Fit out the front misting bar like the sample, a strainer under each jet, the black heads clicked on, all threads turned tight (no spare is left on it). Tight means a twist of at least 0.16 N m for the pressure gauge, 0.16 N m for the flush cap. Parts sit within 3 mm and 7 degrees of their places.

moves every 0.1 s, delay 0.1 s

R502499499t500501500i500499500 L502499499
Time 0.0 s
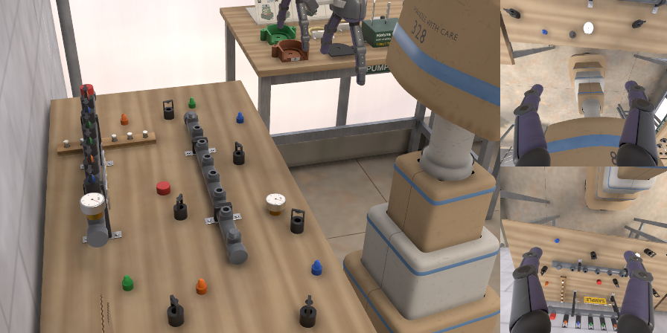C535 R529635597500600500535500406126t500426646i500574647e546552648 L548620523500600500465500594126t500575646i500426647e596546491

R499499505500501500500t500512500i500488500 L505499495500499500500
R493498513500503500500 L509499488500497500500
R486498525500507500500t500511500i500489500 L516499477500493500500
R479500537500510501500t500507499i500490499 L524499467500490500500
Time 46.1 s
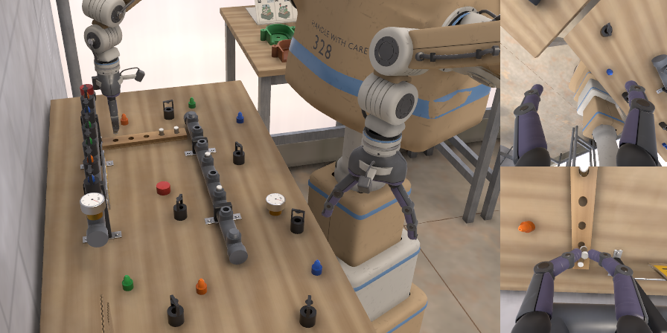C535 R420688587500600500529500404007t500490646i500513646e454596622 L554662453500600500408500540126t500575646i500426647e596569428

R540475470500483500500i500485494
R546487465500480500500
R550495463500478499500
R550499463500478499500
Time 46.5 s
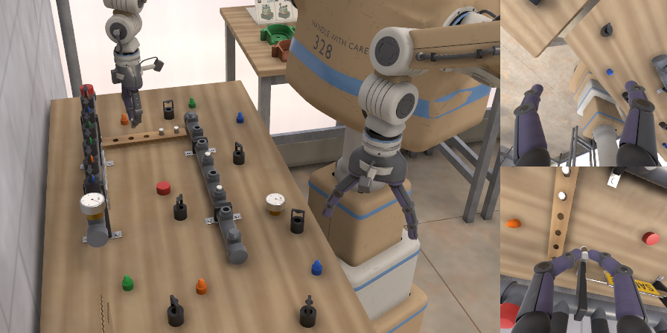C535 R438682572499600500554500416007t500490646i500513646e454592619 L554662453500600500408500540126t500575646i500426647e596569428

R550499462500478499500e496495468
R550499463500479499500
R551499462500478499500
R550499463500478499500
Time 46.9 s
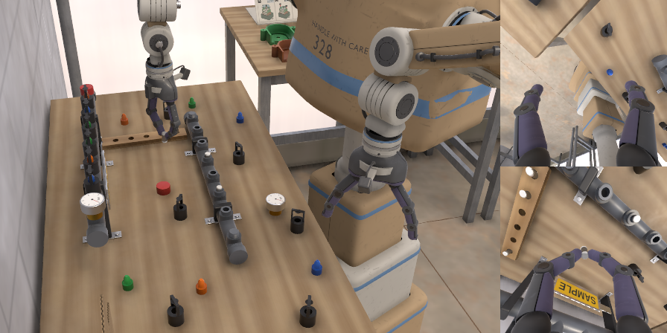C535 R459682556499600500579501438007t500490646i500513646e453590604 L554662453500600500408500540126t500575646i500426647e596569428

R548499464500479499500
R546499466499480499500e508497454
R541499470499482499500
R531498478500487499500
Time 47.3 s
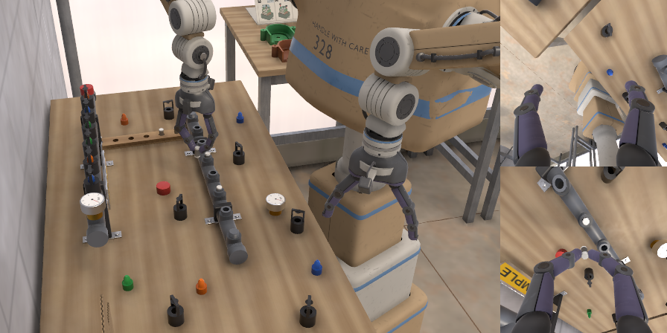C535 R478682541500600500593500464007t500490646i500513646e456589584 L554662453500600500408500540126t500575646i500426647e596569428

R520499486500492500500
R509499494499496500500
hold
R500499502
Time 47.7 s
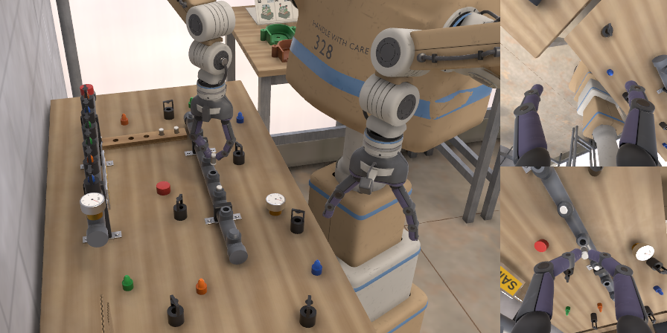C535 R483682537500600500596500471007t500490646i500513646e458589578 L555662453500600500408500540126t500575646i500426647e596569428

hold
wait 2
R500499502
hold
R500499502
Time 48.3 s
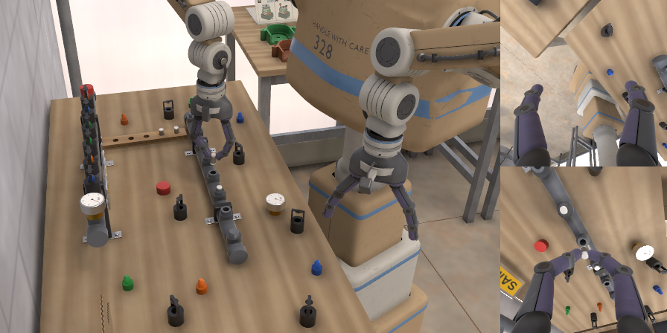C535 R483682537500600500596500471007t500490646i500513646e458590578 L555662453500600500408500540126t500575646i500426647e596569428

hold
hold
R500506503500499500500
R500512504
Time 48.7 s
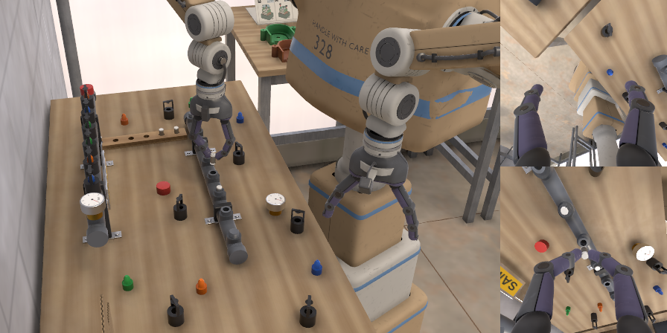C535 R483683537500600500596500472007t500490646i500513646e458590578 L555662453500600500408500540126t500575646i500426647e596569428

R500512503
R500509501500500500500
R501507501
R501507501
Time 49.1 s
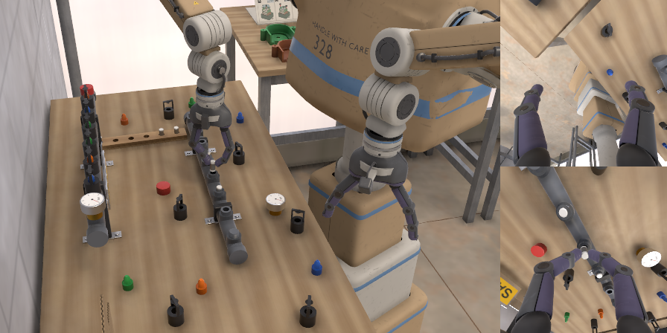C535 R483688538500600500596500472007t500490646i500513646e458594578 L554662453500600500408500540126t500575646i500426647e596569428

R501508501
R500509501
R500506502
hold
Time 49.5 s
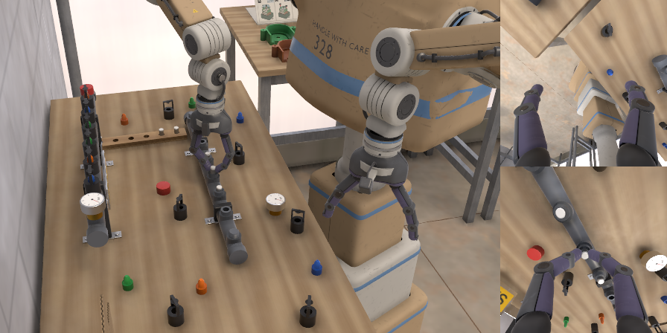C535 R482692538500600500596500472007t500490646i500513646e458597577 L555662453500600500408500540126t500575646i500426647e596569428

hold
R501499501t500507497i500488495
Rt500503499i500496499
Rt500499500i500501500
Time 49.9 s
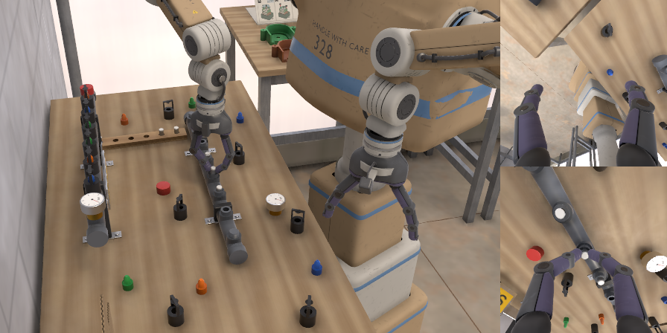C535 R483692538500600500596500472008t500489646i500514646e458597577 L555662453500600500408500540126t500575646i500426647e596569428

Rt500497500i500503500
Rt500495500i500505500
Rt500487500i500511500
Rt500489500i500508500
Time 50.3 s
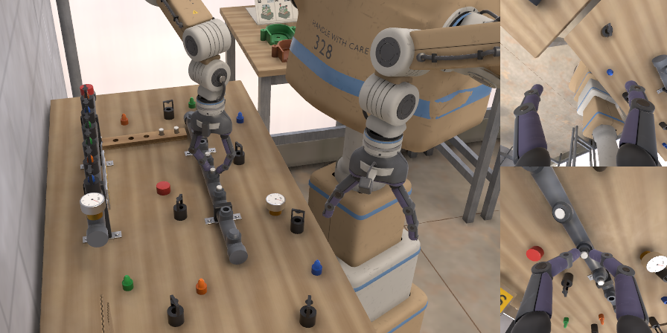C535 R483692538500600500596500472019t500483646i500519646e458597577 L555662453500600500408500540126t500575646i500426647e596569428

Ri500505500
Rt500498500
hold
R500497501
R500490501
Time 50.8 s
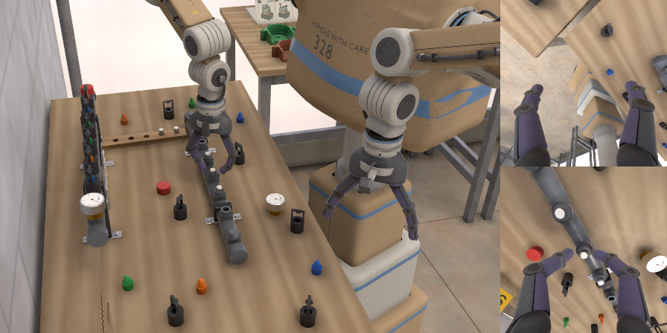C535 R483692538500600500596500472031t500476646i500524646e458597577 L555662453500600500408500540126t500575646i500426647e596569428

R498482503500501500500
R486480512499506503500
R472483523498512507500e492485529
R461490531497517509500e491490537
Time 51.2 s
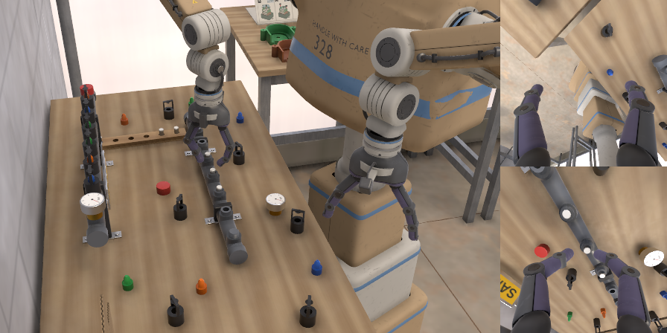C535 R478685541497600499594502466031t500476646i500524646e456591584 L555662453500600500408500540126t500575646i500426647e596569428

R454496536496521510500e491495544
R452499537494521510500
R453499537493520510500
R452499537493521510500
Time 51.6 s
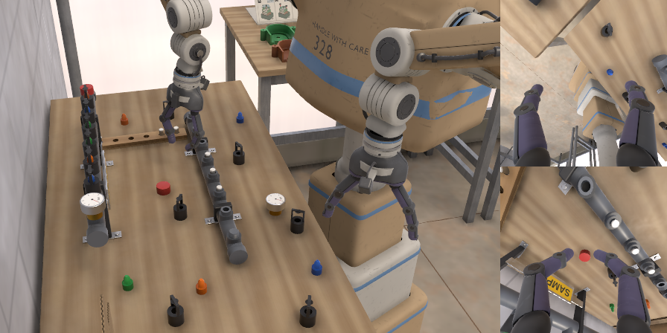C535 R458684556482598495579511440031t500476646i500524646e453591606 L554662453500600500408500540126t500575646i500426647e597570428

R452499536492521510500
R452499537491521511500
R453499536490520510500e511510547
R452499536489519510500e515511547
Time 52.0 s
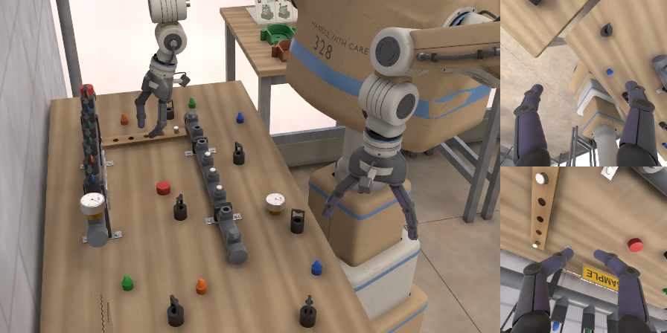C535 R436684571466594490555511417031t500476646i500524646e456595628 L554662453500600500408500540126t500575646i500426647e597569428

R454499535489518510500e516513542
R458502532489517508500e517513535
R465506526491513507500
R474515513495508505500
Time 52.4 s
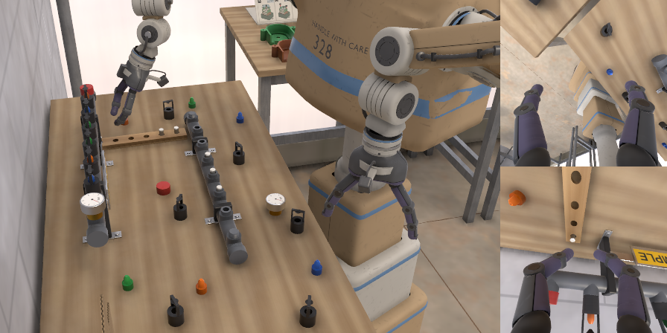C535 R417685586452587487530502405031t500476646i500524646e464601644 L554662453500600500408500540126t500575646i500426647e596569428

R482524501
R487524495499500501500
R491517494
R496508496
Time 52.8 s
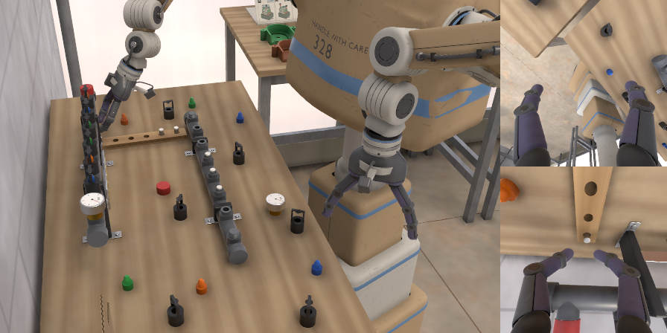C535 R408694588449585487525500403031t500476646i500524646e461604640 L554662453500600500408500540126t500575646i500426647e596569428

hold
hold
hold
hold
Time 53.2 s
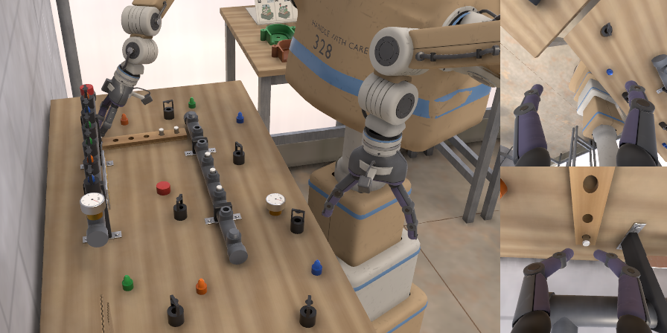C535 R407696587449585486526500403031t500476646i500524646e461605640 L554662453500600500408500540126t500575646i500426647e596569428

hold
R502498498
R503498498
hold
hold
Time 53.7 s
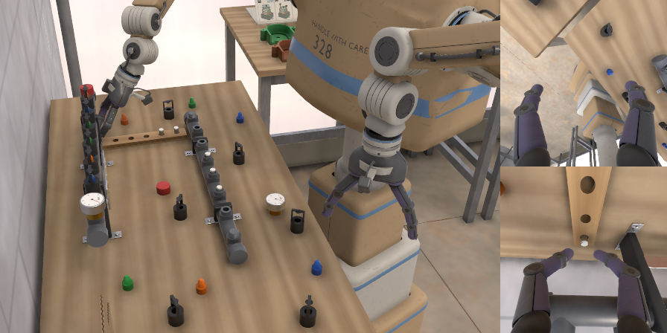C535 R408696586449585486526500403031t500476646i500524646e461605639 L554662453500600500408500540126t500575646i500426647e596569428

R501503499t500505500i500496500
R501509499
R501511500t500505500i500496500
R502510500t500505500i500496500
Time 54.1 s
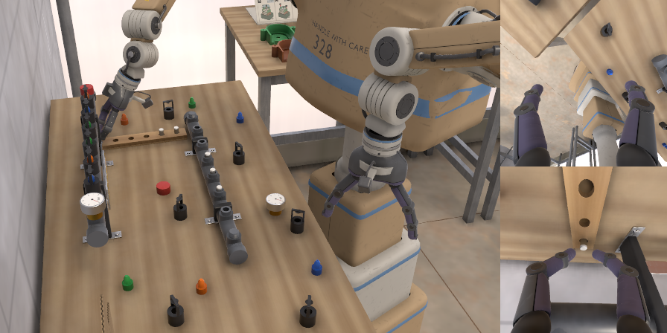C535 R408700586449585486526500403023t500481646i500520646e460606638 L554662453500600500408500540126t500575646i500426647e596569428

R502505500t500505500i500496500
Rt500505500i500496500
Rt500505500i500496500
Rt500505500i500496500
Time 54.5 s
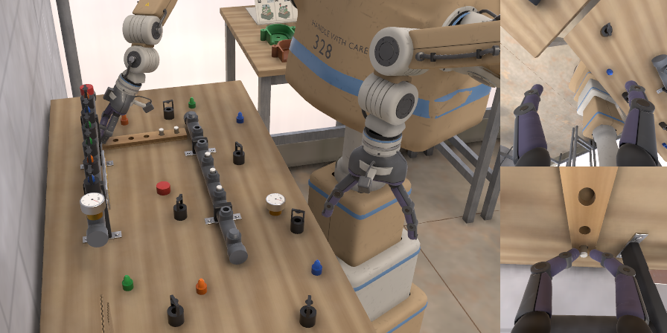C535 R408701586449585486526500403013t500487646i500516646e460607638 L554662453500600500408500540126t500575646i500426647e596569428

Rt500505500i500496500
R501496500t500501500i500499500
R501489500t500504498i500494498
R502480500t500508496i500488495
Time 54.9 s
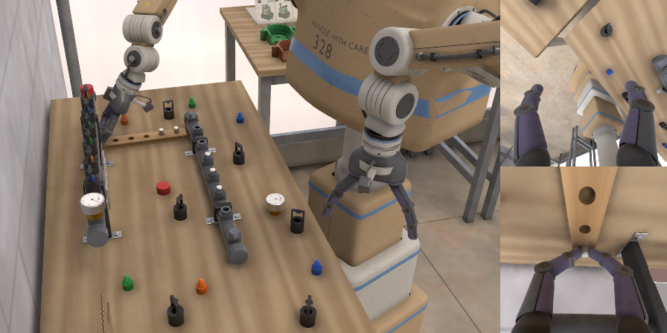C535 R408700586449585486526500403010t500489646i500515647e460606638 L554662453500600500408500540126t500575646i500426647e596569428

R508474502t500511495i500484493
R513471503
R514470504i500484494
R514470501
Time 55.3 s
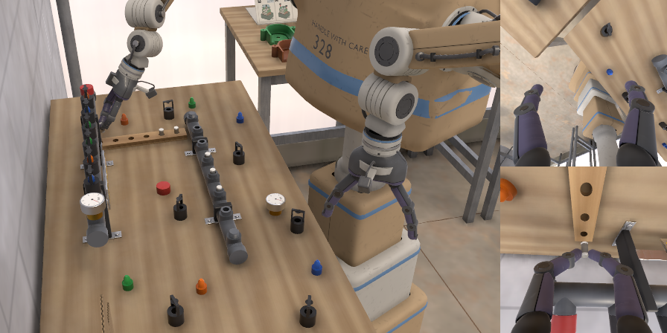C535 R412688587449585486526500403007t500490646i500514646e464603644 L554662453500600500408500540126t500575646i500426647e596569428

R515473493501497499500
R519478483502494498500
R529487469502490498500
R538495460502486497500
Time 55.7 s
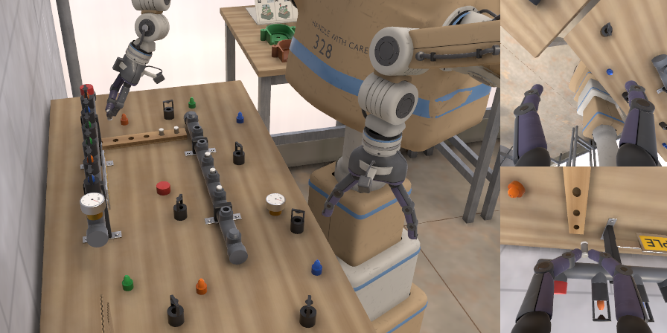C535 R421680580452586483534501406007t500490646i500514646e462600642 L554662453500600500408500540126t500575646i500426647e596569428

R542498456502484497500
R544499455501484497500e484493463
R544499455500484498500e485492459
R543498456500484498500
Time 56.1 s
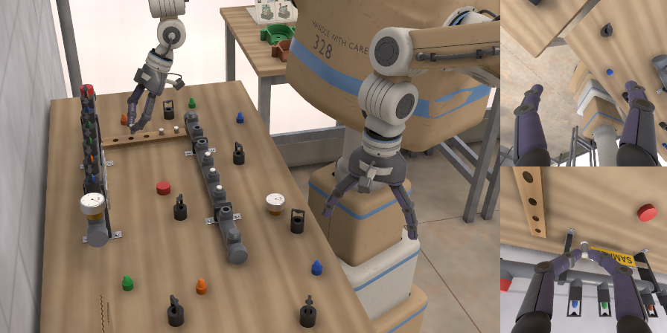C535 R439680560460588474556501417007t500490646i500513646e456597627 L554662453500600500408500540126t500575646i500426647e596569428

R543498456500484498500
R543499455500483499500
R543499455500483499500
R543498455499483499500e500498450
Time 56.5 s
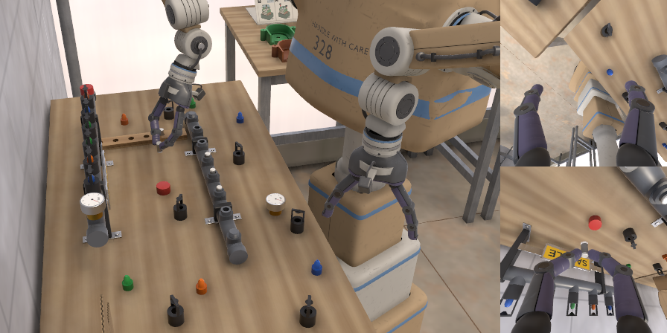C535 R457680541469589466574500433007t500490646i500513646e452596605 L554662453500600500408500540126t500575646i500426647e596569428

R543498456498484500500e504498450
R544499456497484500500e507501452
R543499457497484501500
R542499457497483501500
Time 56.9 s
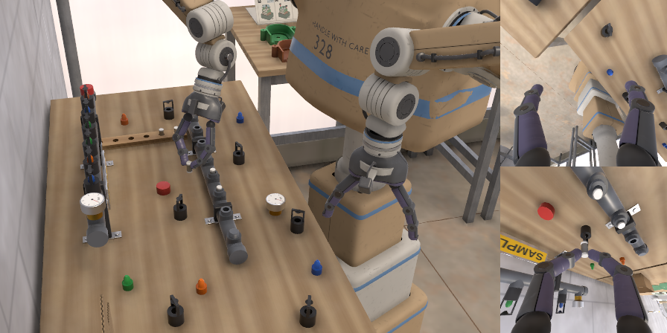C535 R476680521477587457588499453007t500490646i500514646e456596583 L555662453500600500408500540126t500575646i500426647e596569428

R539498460497485501500
R535499465497487501500
R525503476498491501500
R514507488498495501500
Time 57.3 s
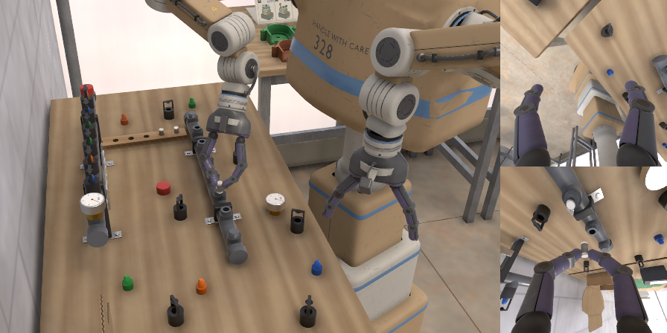C535 R490681505485586451595500470007t500490646i500514646e461599569 L555662453500600500408500540126t500575646i500426647e596569428

R506506496
hold
hold
R500498501
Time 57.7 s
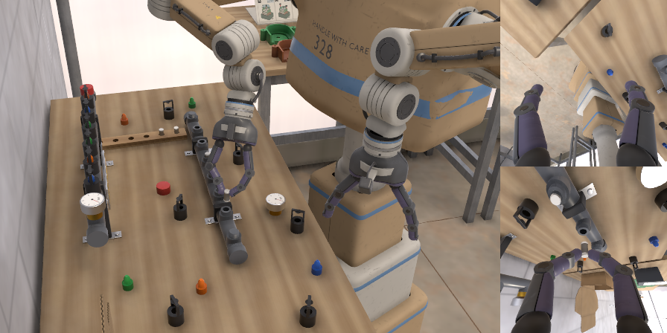C535 R492682504485585449596500472007t500490646i500514646e462601568 L555662453500600500408500540126t500575646i500426647e596569428

R500499501
R499505504500499500500
R499511506
R499512505e498509504
R500509503
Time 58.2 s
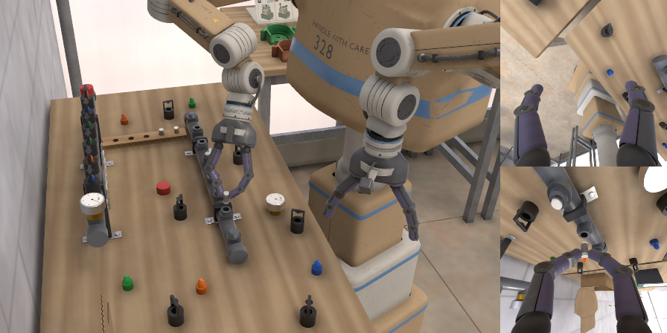C535 R491686505486585449596500473007t500490646i500514646e461604569 L555662453500600500408500540126t500575646i500426647e596569428

R500507502
R501507501
R501509501
R501509502
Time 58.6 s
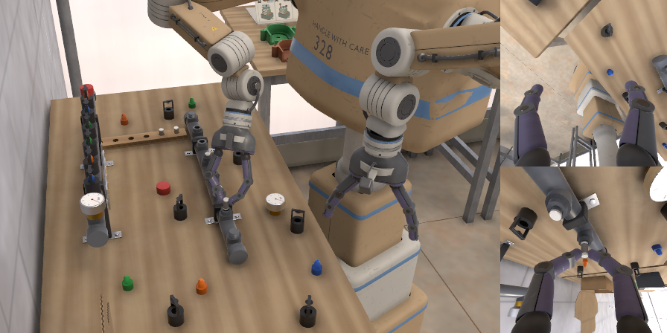C535 R491689505485585449596500473002t500492645i500511645e461607570 L555662453500600500408500540126t500575646i500426647e597569428

R500505502t500507498i500490496
R500501502t500507497
Rt500500502i500500502
Rt500500502i500500502
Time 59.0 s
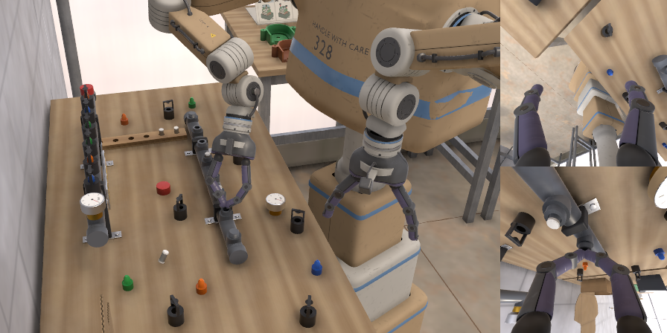C535 R491692505485585449596500473000t500495644i500507644e461608570 L555662453500600500408500540126t500575646i500426647e597569428

Ri500499502
Ri500496501
Rt500501500i500496499
R500499501t500506497i500490495
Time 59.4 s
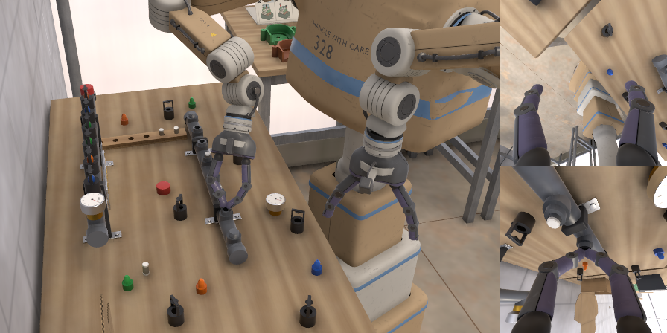C535 R491692505485585449596500473000t500495646i500508648e461608570 L555662453500600500408500540126t500575646i500426647e596569428

Rt500511495i500484492
Rt500512494i500483491
Rt500511495
hold
